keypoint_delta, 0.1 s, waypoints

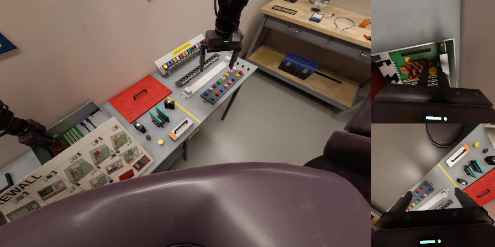R 123 327 441, 0 100 0, -99 0 -17, 110. L -675 600 237, 0 100 0, -56 0 83, 20. Base. Camera 666, 0 87 49, 100 0 0

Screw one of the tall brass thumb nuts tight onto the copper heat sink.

R501500500500499500500499500 L500500500517500496481500504 B500500500
